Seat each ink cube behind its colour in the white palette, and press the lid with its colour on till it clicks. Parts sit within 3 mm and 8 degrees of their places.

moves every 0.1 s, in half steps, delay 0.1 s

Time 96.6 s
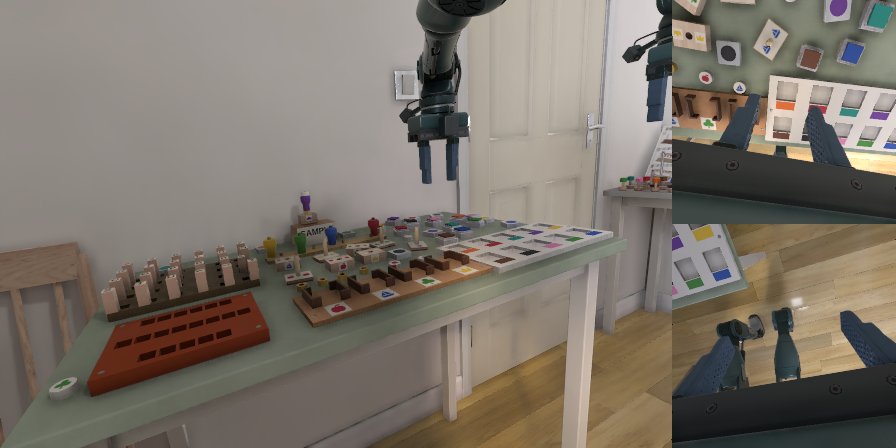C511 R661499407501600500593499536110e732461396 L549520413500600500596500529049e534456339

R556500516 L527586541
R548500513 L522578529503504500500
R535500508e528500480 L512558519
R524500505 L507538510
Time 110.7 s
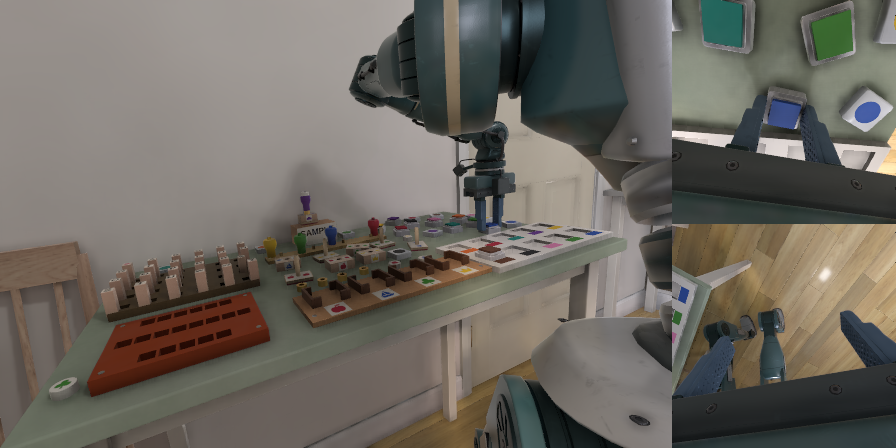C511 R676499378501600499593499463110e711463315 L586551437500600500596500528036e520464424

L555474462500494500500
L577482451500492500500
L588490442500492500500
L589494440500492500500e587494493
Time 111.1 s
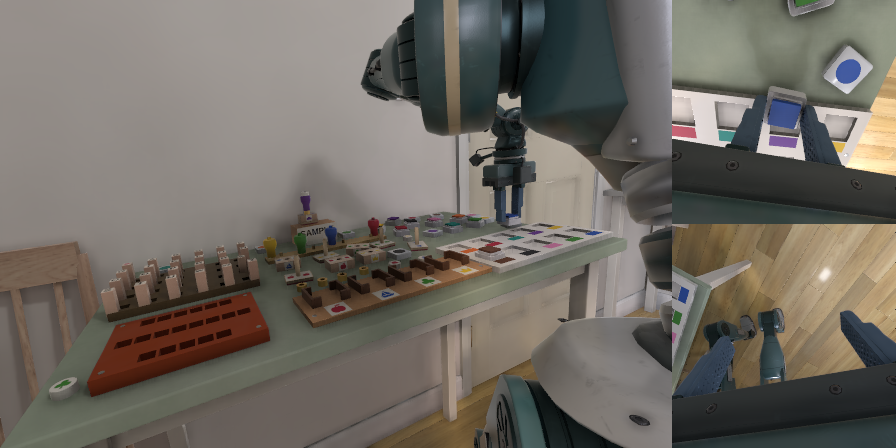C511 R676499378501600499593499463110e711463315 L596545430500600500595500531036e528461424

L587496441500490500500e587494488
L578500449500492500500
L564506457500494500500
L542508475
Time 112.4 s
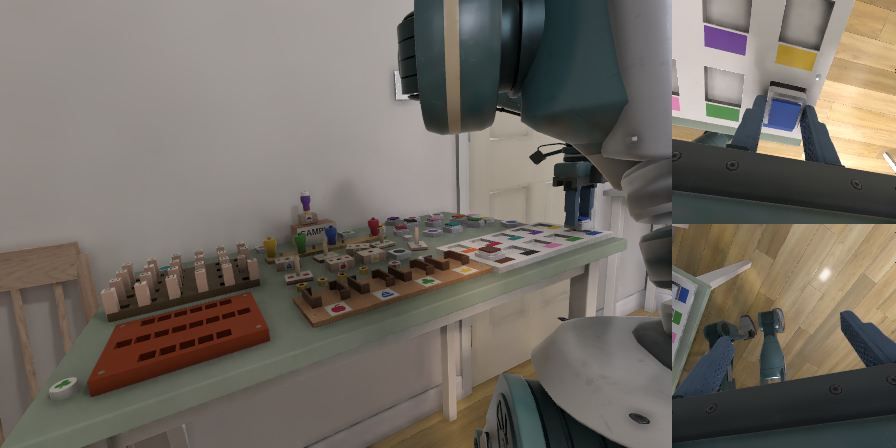C511 R676499378501600499593499463110e711463315 L621547414499600500592501539036e553463420

L500510500
L500510500
L500510500
L500510500
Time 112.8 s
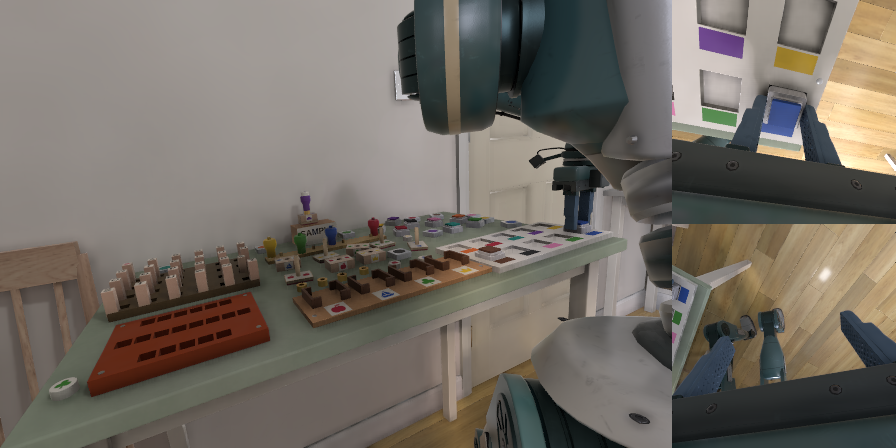C511 R676499378501600499593499463110e711463315 L621549414499600500592501539036e554465420

hold
L500502500
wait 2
L500502500500500500512
hold
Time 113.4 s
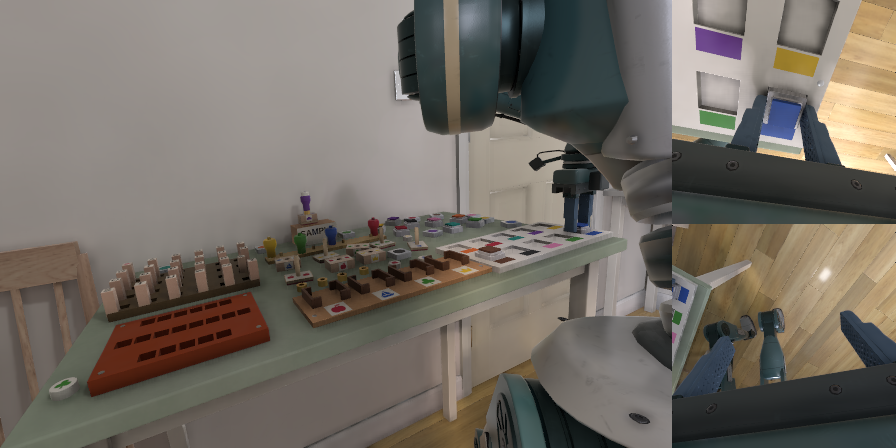C511 R676499378501600499593499463110e711463315 L621550414499600500592501539036e554465420

hold
hold
L500492500
L500480500
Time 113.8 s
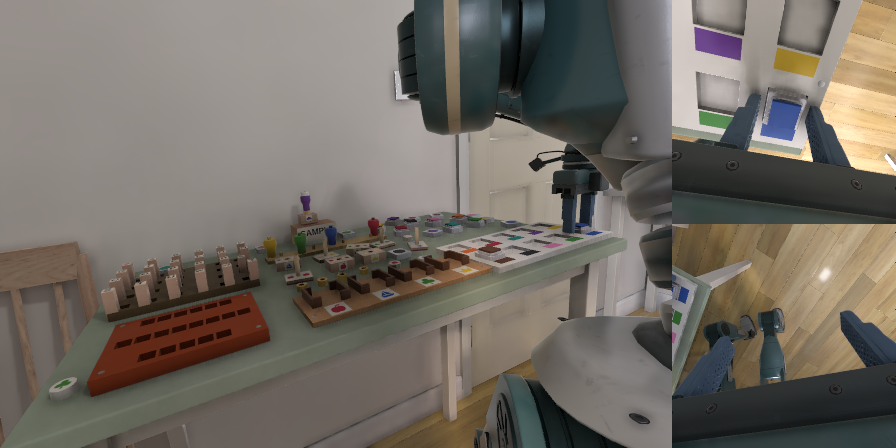C511 R676499378501600499593499463110e711463315 L621551414499600500592501539048e554466420

L491468505
L475462515
L452468531
L429480547500502500500
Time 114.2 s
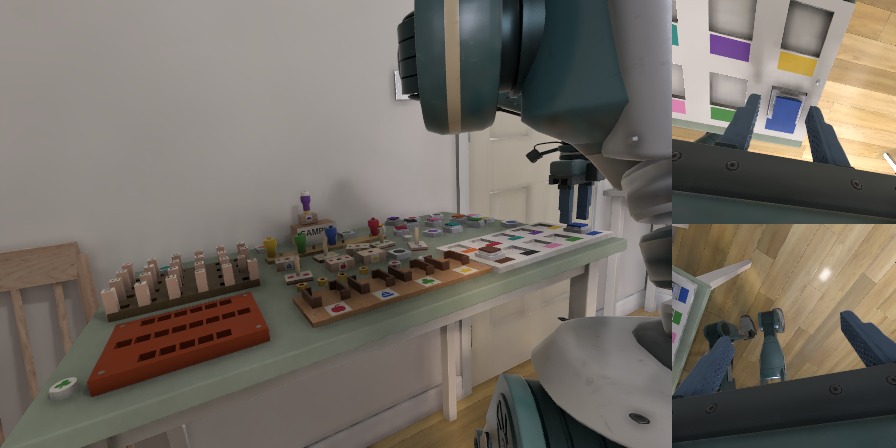C511 R676499378501600499593499463110e711463315 L619545416499600500592501539048e551462421

L413490556500504500500
L406496560500504500500e409490508
L404500562e412492502
L406500560500504500500e414498498
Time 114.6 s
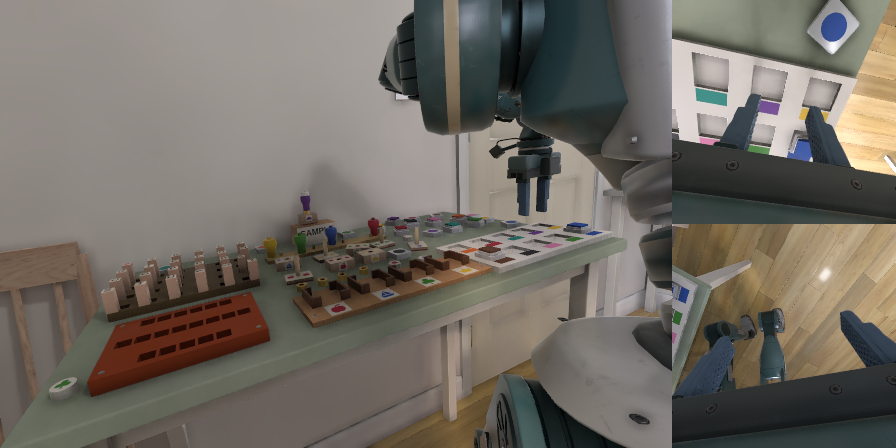C511 R676499378501600499593499463110e711463315 L602542427500600501593500537048e533459423

L406500560e417506495
L406502560500504500500e420504490
L413504556
L426506550500502500500
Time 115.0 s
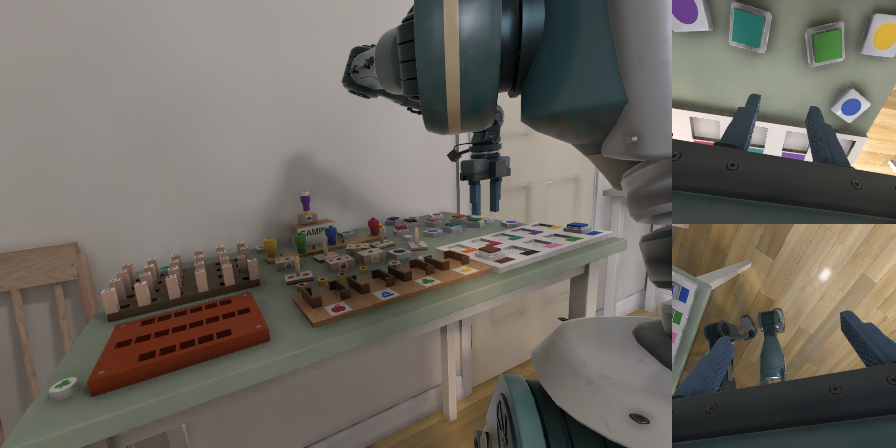C511 R676499378501600499593499463110e711463315 L581542440500600500594500535048e514460422

L443510536
L465514521
L483512511
hold
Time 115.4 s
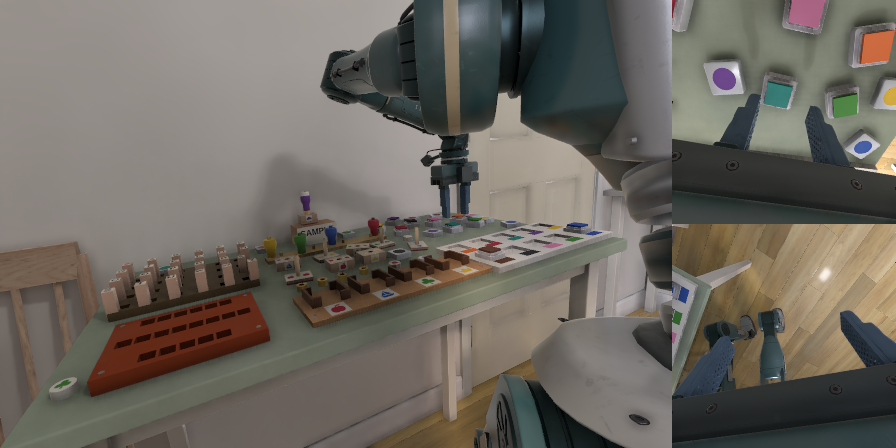C511 R676499378501600499593499463110e711463315 L569544448501600500594499534048e505462420

hold
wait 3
L503500500
hold
hold
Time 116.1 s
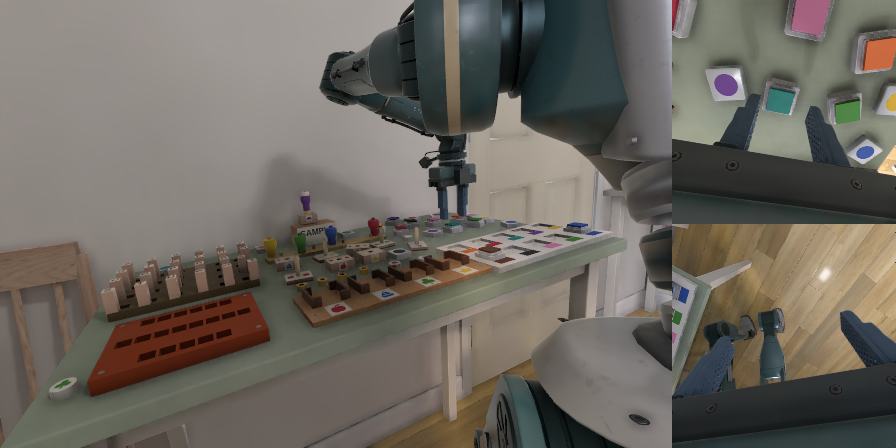C511 R676499378501600499593499463110e711463315 L568545448500600500594500534048e504462420

hold
L499512499
L497522497500502500500
L497528497
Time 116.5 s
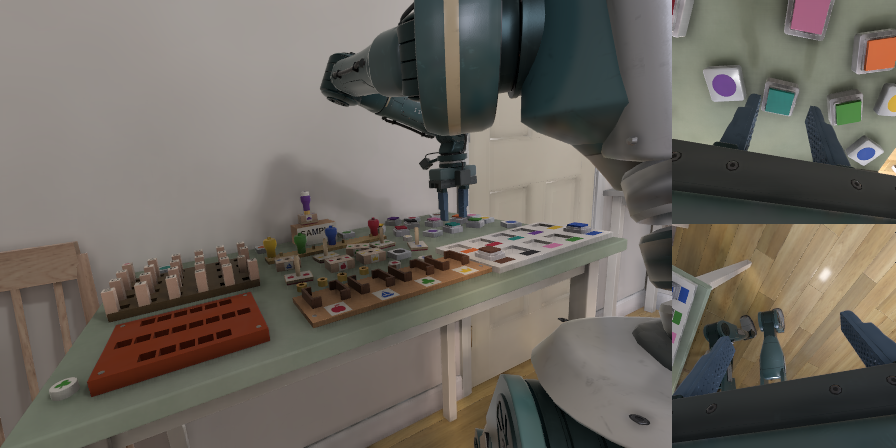C511 R676499378501600499593499463110e711463315 L568546448500600500594500534048e505463420

L499526499
L500520500
L500512500
L500506500
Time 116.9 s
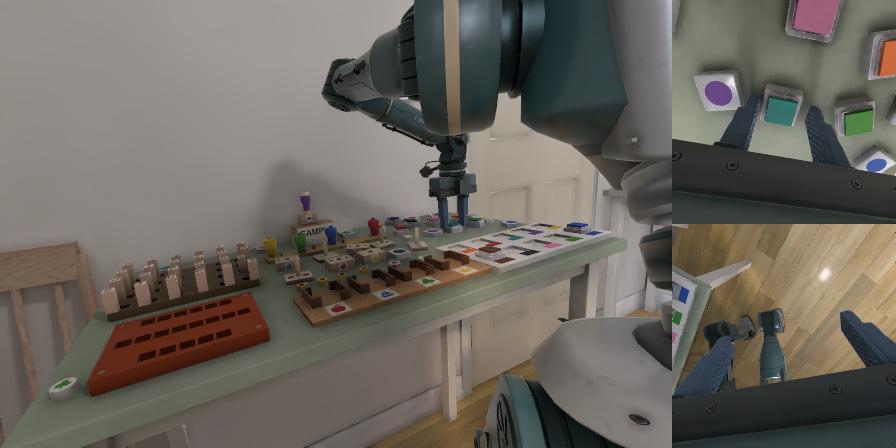C511 R676499378501600499593499463110e711463315 L568551448500600500594500533048e505465421

hold
hold
L500500500500500500479
hold
hold
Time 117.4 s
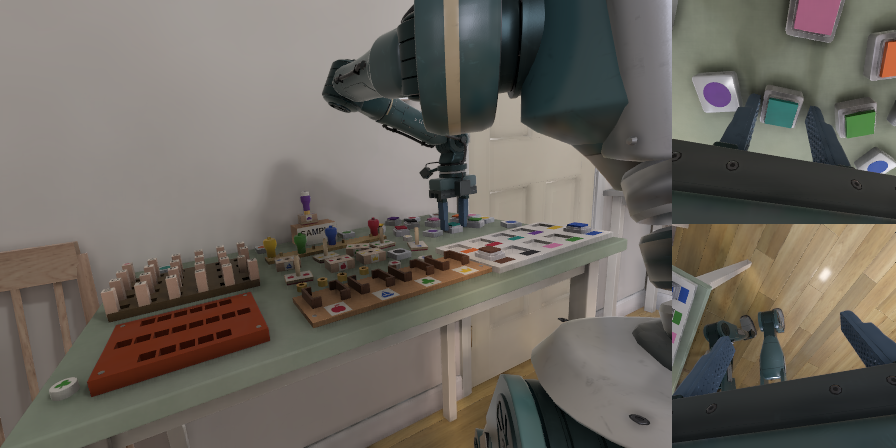C511 R676499378501600499593499463110e711463315 L568552448500600500594500533046e505466421

hold
hold
hold
L500490500
L502480496
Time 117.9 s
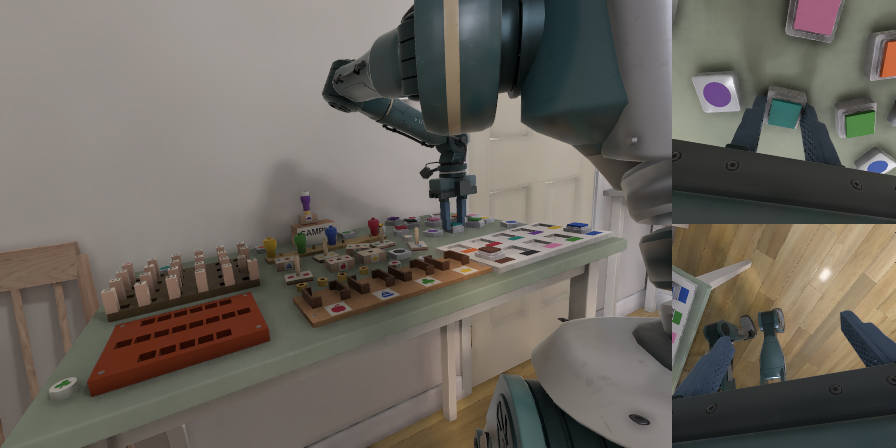C511 R676499378501600499593499463110e711463315 L568552448500600500594500533036e505466421

L512474478500498500500
L524474458500496500500
L536478439499496501500e518478502
L542486425499496501500e528476504
